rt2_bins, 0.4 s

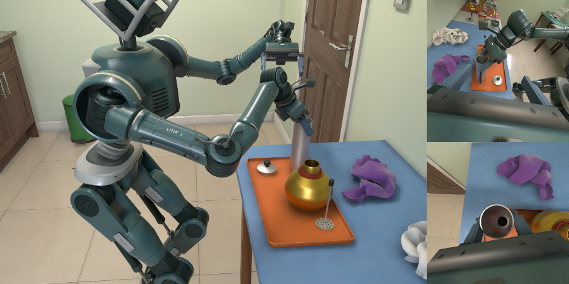R 549 69 164, 49 28 -83, 50 -87 0, 56. L 469 201 300, 9 -89 -45, -99 -11 1, 110. Base. Camera 483 -1000 672, -18 86 -47, 98 20 -2

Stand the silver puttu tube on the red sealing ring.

0 129 105 183 128 128 128 149 128 128 128 128 128 128 0 128 128 128
